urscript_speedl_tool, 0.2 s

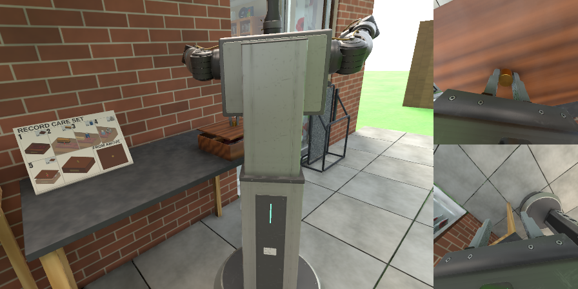R 529 309 1339, 0 100 0, 22 0 -97, 62. L 75 352 1274, 0 100 0, -98 0 -18, 27. Base. Camera 491, -2 35 94, 100 7 0

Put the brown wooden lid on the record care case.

speedl(in_tool([0.000, 0.000, 0.000, 0.00, 0.00, 0.00]), a=5) # right
rq_move(111) # right
speedl(in_tool([0.003, -0.006, 0.025, 0.00, 0.00, 0.00]), a=5) # left
rq_move(255) # left
set_base([0.000, 0.000, 0.00])
